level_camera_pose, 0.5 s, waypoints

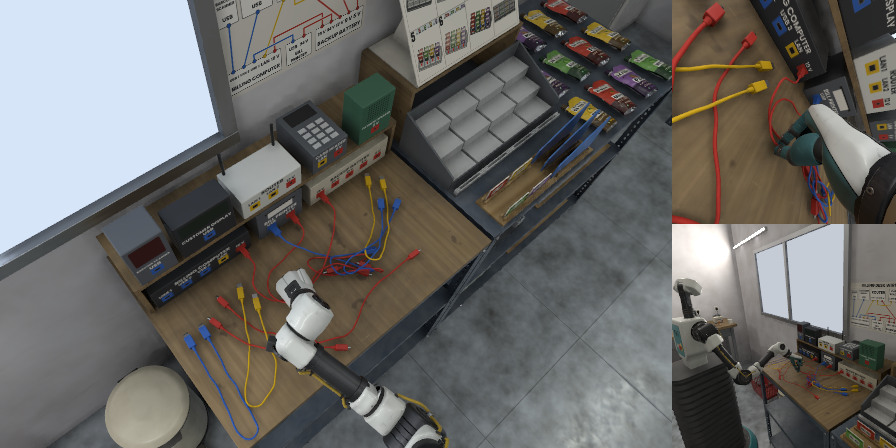R -35 1120 451, 26 94 23, -65 0 76, 0, tips 16 41 125, 17 51 126, 7 44 64, -10 41 57, -21 41 52. Base. Camera 1967, 4 86 51, 100 -5 0
R491780363526594523435500576000t500500500i500500500m500500500r500500500l500500500 B500500500

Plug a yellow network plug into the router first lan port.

R486778358t501520493i504482492m500501499r500502499l500500499
